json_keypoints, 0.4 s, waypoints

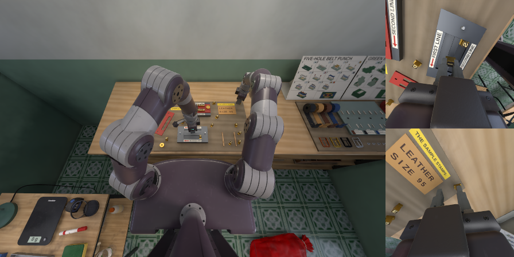R 615 -332 79, 17 -7 -98, 91 -37 19, 34. L 374 0 84, 2 -5 -100, -99 -15 -1, 15. Base. Head 0 62. Camera 8 -3 796, 47 0 -88, 0 -100 0
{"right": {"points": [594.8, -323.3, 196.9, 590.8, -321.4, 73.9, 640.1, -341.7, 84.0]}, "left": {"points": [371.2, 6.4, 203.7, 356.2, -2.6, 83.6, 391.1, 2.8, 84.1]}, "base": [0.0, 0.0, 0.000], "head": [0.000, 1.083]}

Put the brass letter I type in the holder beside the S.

{"right": {"points": [612.2, -340.2, 189.2, 611.0, -339.8, 66.2, 659.6, -361.2, 77.6]}, "left": {"points": [353.9, -14.7, 199.9, 339.9, -23.4, 80.1, 369.4, -23.3, 80.3]}, "base": [0.0, -0.1, 0.000], "head": [0.001, 1.080]}
